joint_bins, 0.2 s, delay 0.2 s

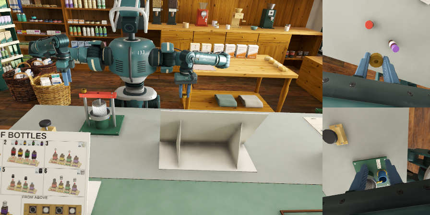R joints 130 80 -102 131 114 -107 141, 289 -311 232, 0 0 -100, -100 -5 0, 40. L joints 97 81 -78 135 103 -102 63, 300 304 175, 1 1 -100, 13 -99 -1, 29. Torso joints 389. Base. Camera 1395 162 688, -88 2 -47, 0 100 3

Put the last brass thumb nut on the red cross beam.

128 128 128 128 128 128 128 92 137 92 125 120 134 133 185 1 128 128 128 128
